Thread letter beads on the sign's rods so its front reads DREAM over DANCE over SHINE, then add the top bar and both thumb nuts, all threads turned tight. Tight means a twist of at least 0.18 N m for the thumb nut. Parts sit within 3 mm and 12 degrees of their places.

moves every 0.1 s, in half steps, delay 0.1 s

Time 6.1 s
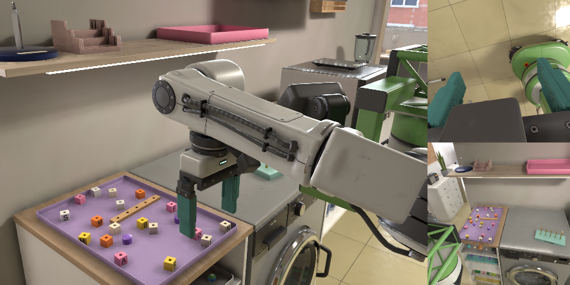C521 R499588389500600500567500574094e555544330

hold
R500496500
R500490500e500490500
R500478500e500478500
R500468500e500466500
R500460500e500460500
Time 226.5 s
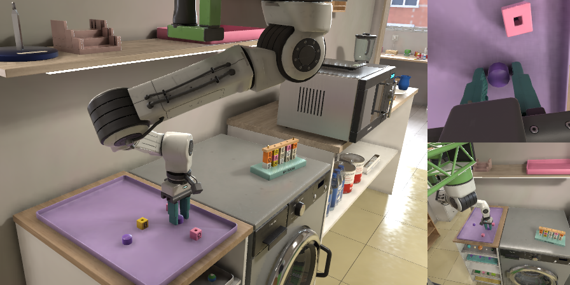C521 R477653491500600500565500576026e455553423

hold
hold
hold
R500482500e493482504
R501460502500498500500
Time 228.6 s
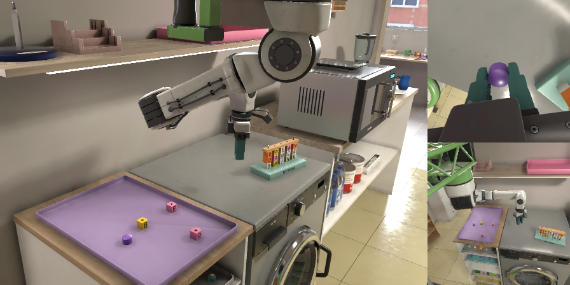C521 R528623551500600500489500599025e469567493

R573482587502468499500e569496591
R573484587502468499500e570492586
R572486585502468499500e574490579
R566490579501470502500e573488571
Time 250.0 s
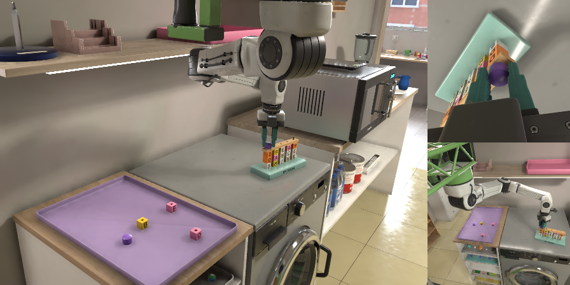C521 R554626581500600501400500502025e494544528

hold
hold
hold
R500498500500500500510
R500498500500500500508
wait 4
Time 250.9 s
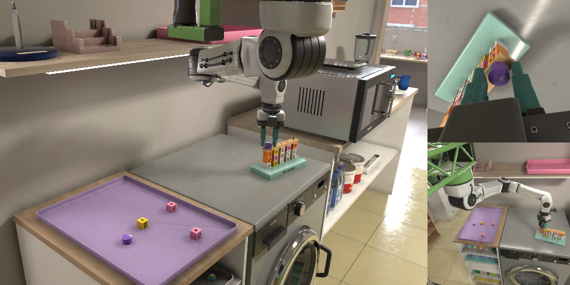C521 R554626581500600501400500502033e494544528

R500500500500498500500
R500500500500466500500e501496502
R500500500500424500500
R500500500500398500500
R499500498500392500500e502510499
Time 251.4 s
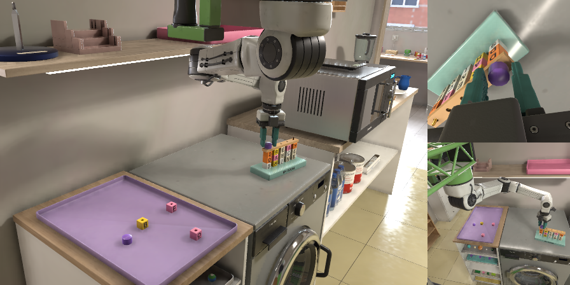C521 R554626581500600501406500467033e494545528

R501500497500392500500
R502500499500392500500e501508497
R500500500500392500500
R500498500500392500500e497508495
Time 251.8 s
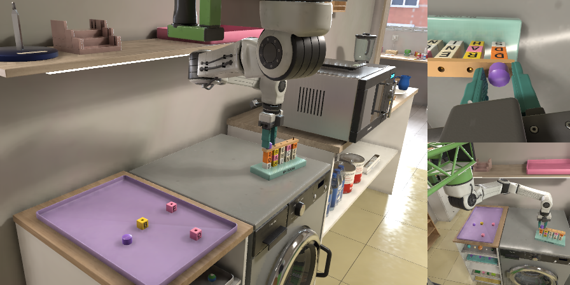C521 R554626581500600501457500410033e494547528

R502500499502392499500
R500500500502394499500e498508497
R500500500500394500500
R500498500499392498500
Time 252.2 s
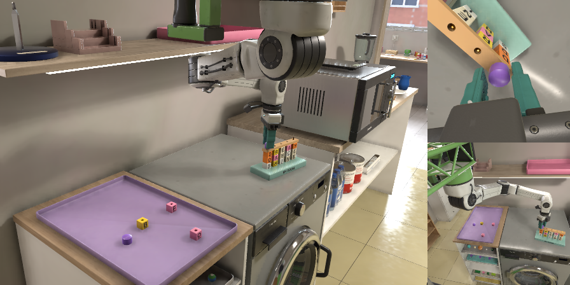C521 R554626581500600501542501409033e494549527

R502500499499392498500e502516496
R500500500500392500500
R500500500500392500500
R500500500500392500500e502514496
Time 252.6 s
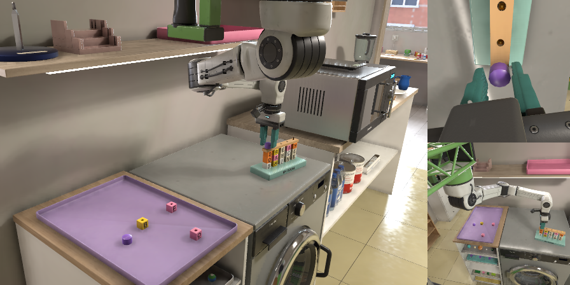C521 R554626581500600501590500457033e494553525

R502500499502392499500
R500498500500392500500
R499500498500392500500e501516495
R500500500500394500500
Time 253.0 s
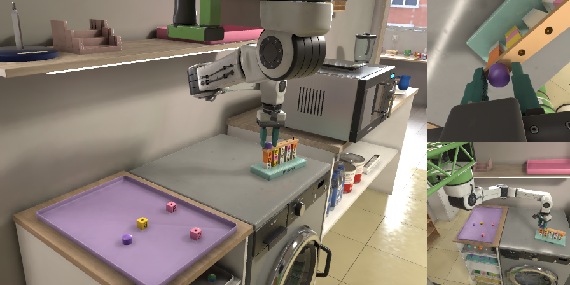C521 R554626581500600500594500534033e494556524

R500500500502394499500e501514495
R500500500502392499500
R500500500500392500500
R502500499499396498500e505520492
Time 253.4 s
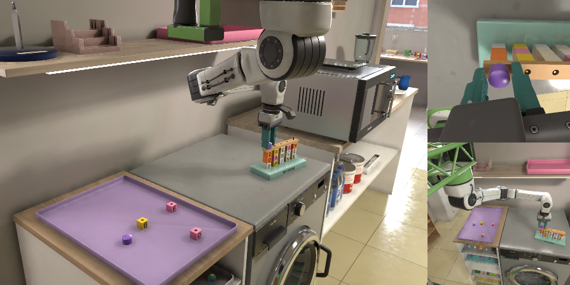C521 R554626581500600501543499590033e495560523

R502500499500428500500
R500498500500468500500
hold
R500500500500500500482
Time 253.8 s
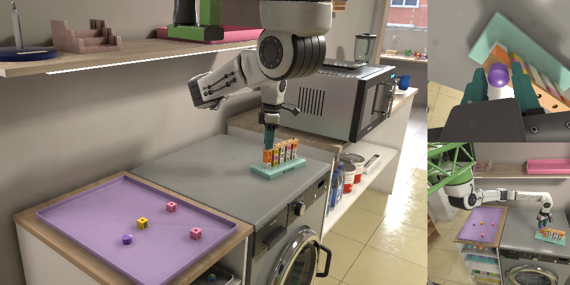C521 R554626581500600500502500600033e496562522

hold
hold
hold
hold
hold
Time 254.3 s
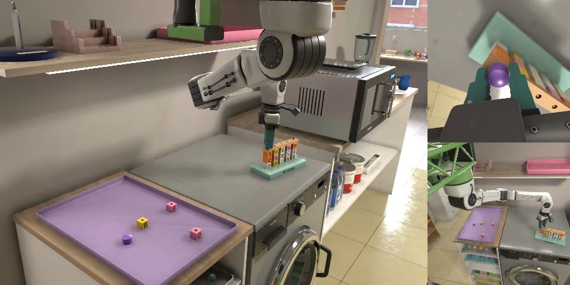C521 R554626581500600500502500600026e496562522

R500498500502504499500
R500498500502536499500
R500498500500576500500
R500498500501600502500e495478508
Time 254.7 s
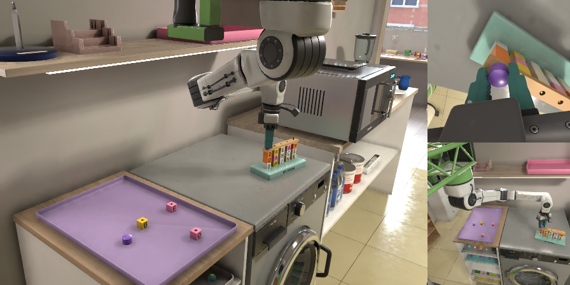C521 R554626581500600500529500596025e495561522

R500498500501606502500
R500498500501606502500e496476509
R500498500500606500500
R500498500500606500500
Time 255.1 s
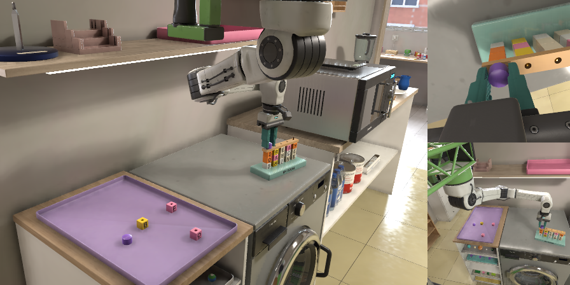C521 R554626581500600501587499549025e494557524

R500498500501606502500e498478508
R500498500501608502500
R500498500501608502500
R500498500501606502500e501482509
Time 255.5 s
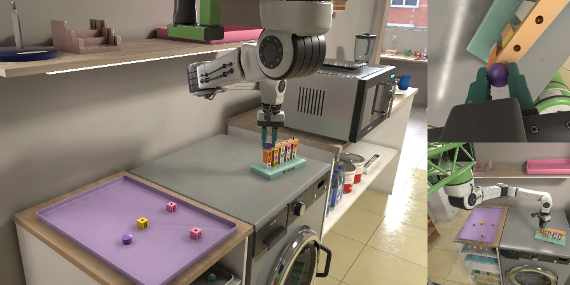C521 R554626581500600501596500473025e494553525

R500498500501606502500
R500498500501608502500
R500498500501608502500e502482508
R500498500501606502500
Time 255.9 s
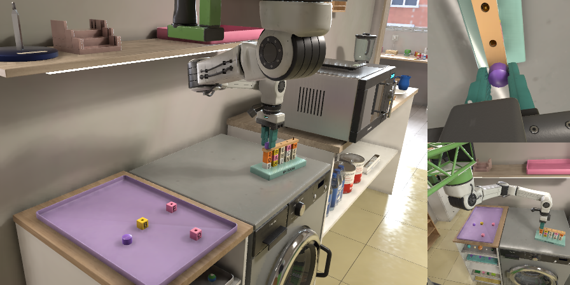C521 R554626581501600500550500413025e494550526

R500498500501606502500
R500498500501606502500e501484506
R500498500501608502500
R500498500501608502500
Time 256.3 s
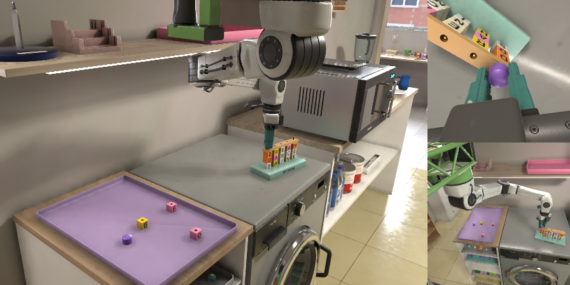C521 R554626581500600500465500406025e494547527

R500498500503606501500e501486506
R500498500503606501500
R500498500501608502500
R500498500500606500500e498490501
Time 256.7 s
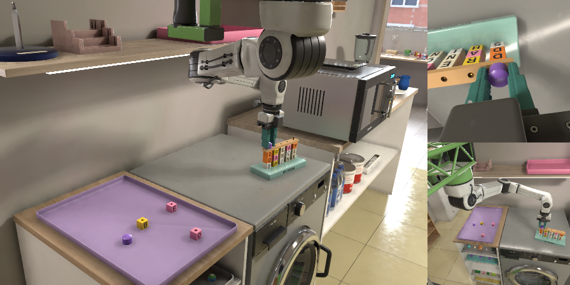C521 R554626581500600501414500449025e494545528

R500498500500606500500
R500498500500606500500e499486503
R500498500500604500500
R500498500501572502500
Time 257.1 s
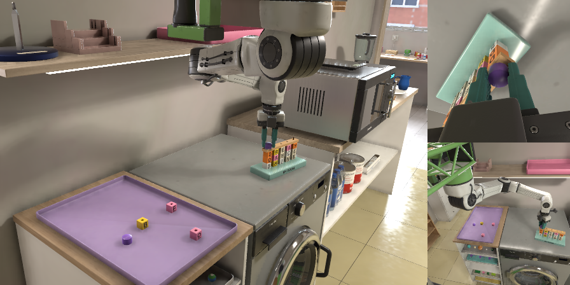C521 R554627581500600501403500523025e494543529

R500498500501532502500
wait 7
R500498500500500500510
R500498500500500500508
hold
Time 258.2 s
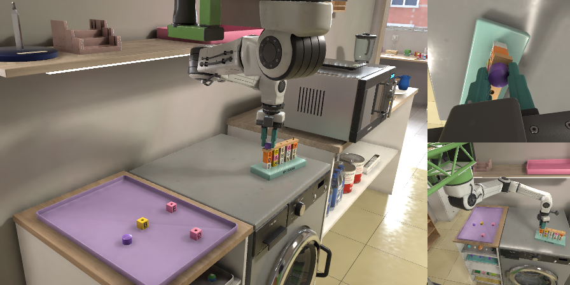C521 R554627581500600501407500536025e494543529

hold
hold
hold
hold
R500500500500472500500
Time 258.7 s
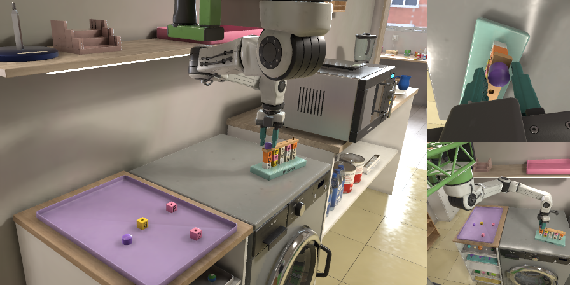C521 R554626581500600501407500536033e494543529

R500500500500428500500e500502500
R500498500500398500500
R500498500500390500500
R500500500500390500500e498504497
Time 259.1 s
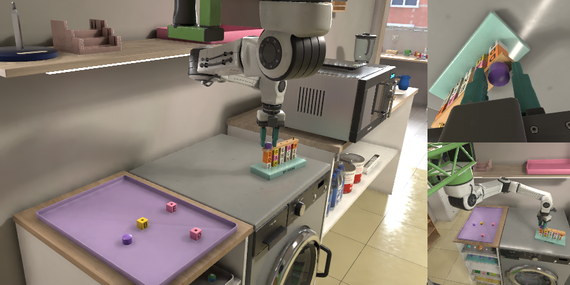C521 R554626581500600501407500464033e494545528

R500500500500390500500
R502498499500390500500
R499500498500390500500e497510495
R500500500502390499500
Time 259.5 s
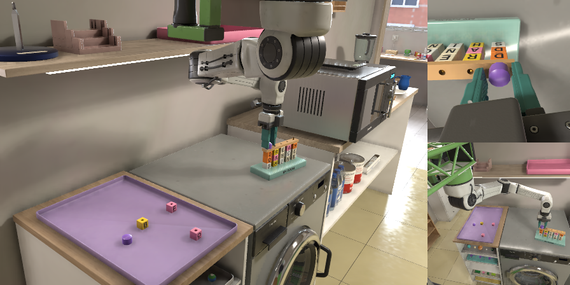C521 R554626581500600500452500412033e494546528

R500500500500390500500
R502500499500388500500e501510497
R500500500500388500500
R500498500500390500500
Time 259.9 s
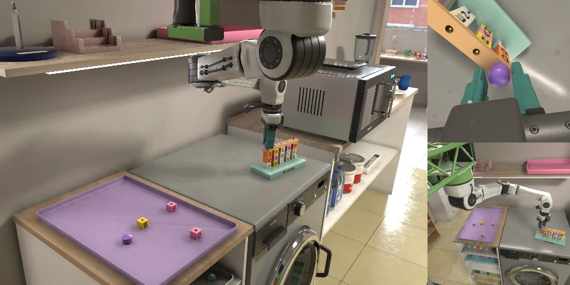C521 R554626581500600501530501405033e494549527

R500498500500390500500e500512496
R500500500500390500500
R502500499502390499500e500510496
R502500499502390499500
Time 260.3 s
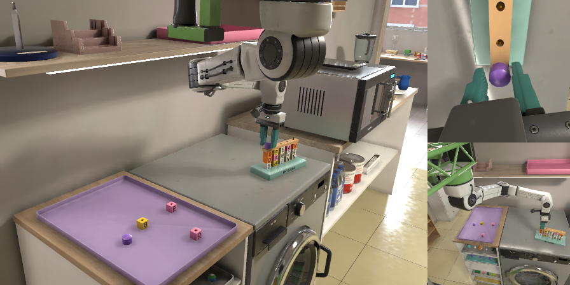C521 R554626581500600501590501456033e494552526

R500498500500390500500
R500500500499390498500e501516495
R500500500500390500500
R500498500502388499500
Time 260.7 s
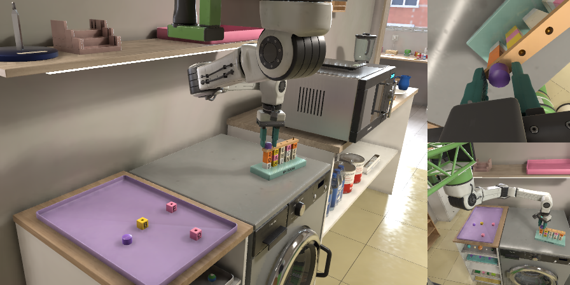C521 R554626581500600501590500543033e494555525

R502500499502388499500e500518493
R500498500499390498500
R500500500499390498500
R500500500500390500500e504520491
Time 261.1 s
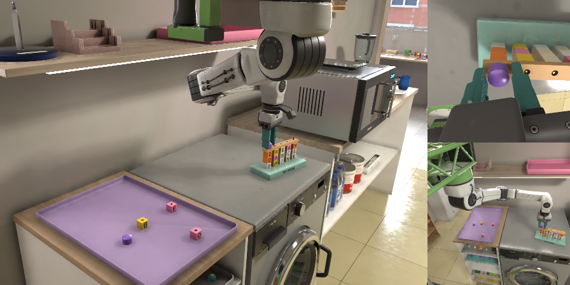C521 R554626581500600500541500591033e495560523

R500500500500390500500
R502498499500418500500
R499500498500460500500
R500498500
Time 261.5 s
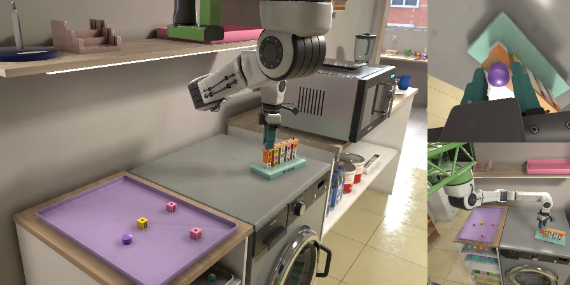C521 R554626581500600500485500599033e496563522

R500500500500500500482
Re497492502
hold
hold
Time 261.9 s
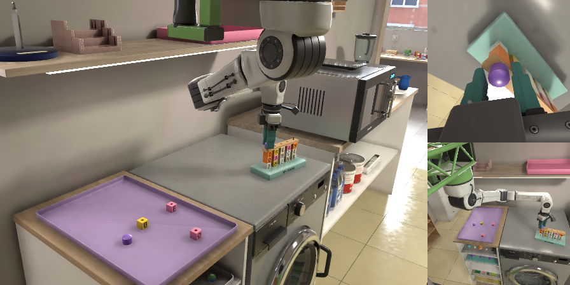C521 R554626581500600500484500599033e496562522

hold
hold
hold
hold
hold
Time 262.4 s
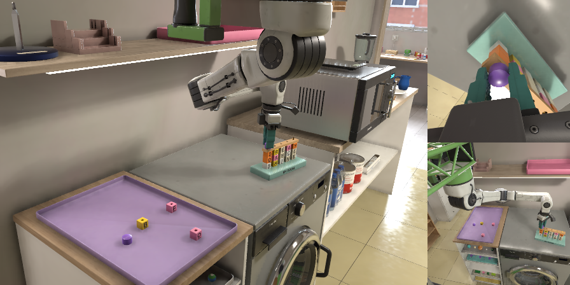C521 R554626581500600500485500599026e496562522

R500498500503526501500
R500498500501568502500
R500498500500598500500e495480508
R500498500500606500500
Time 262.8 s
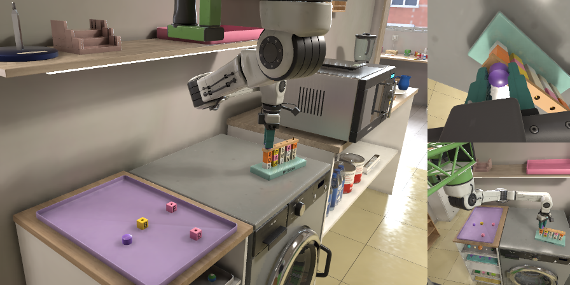C521 R554626581500600501516499599025e495560523

R500498500501606502500e496476509
R500498500501606502500
R500498500501608502500
R500498500501608502500e498480508
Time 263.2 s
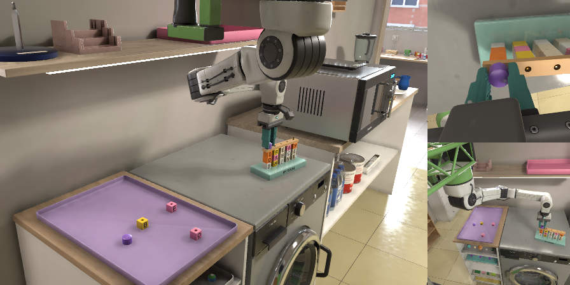C521 R554626581500600501581499559025e494557524

R500498500499606503500
R500498500499606503500e501478509
R500498500499608503500
R500498500501608502500
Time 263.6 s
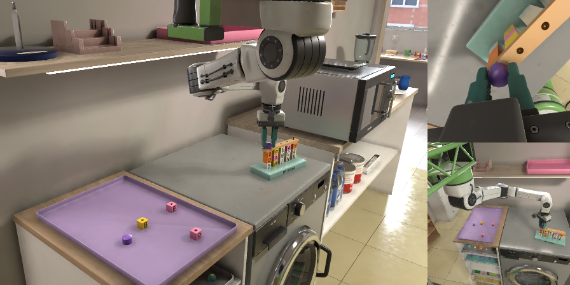C521 R554626581500600501599500485025e494553525

R500498500501606502500e500482507
R500498500501606502500
R500498500501606502500
R500498500501608502500e502484508
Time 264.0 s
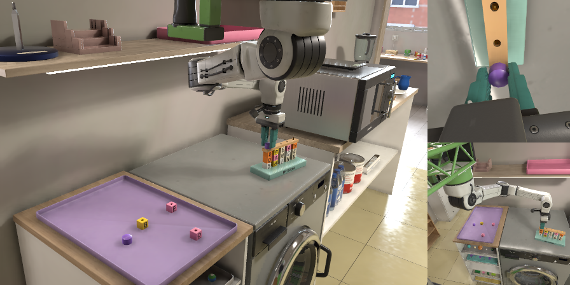C521 R554626581501600501552500415025e494550526

R500498500501608502500
R500498500501606502500e501482506
R500498500501606502500
R500498500501606502500
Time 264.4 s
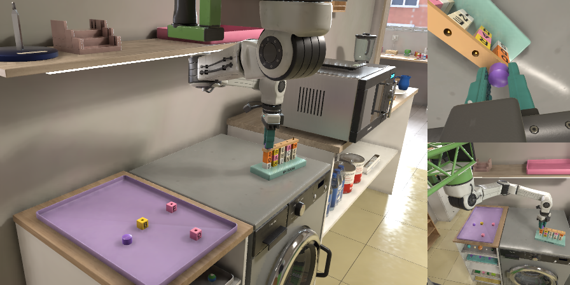C521 R554626581500600500487500401025e494547527

R500498500501608502500e500486504
R500498500501608502500
R500498500501608502500
R500498500500606500500e499488503
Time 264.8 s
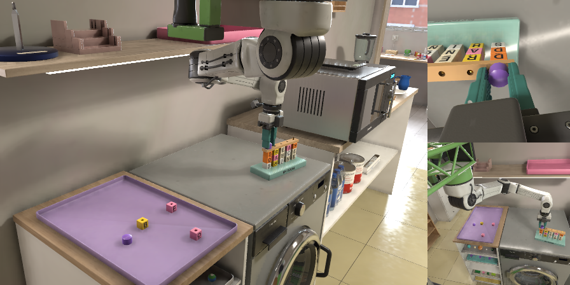C521 R554626581500600501421500439025e494545528

R500498500500606500500
R500498500500608500500
R500498500500582500500e498490501
R500498500500540500500
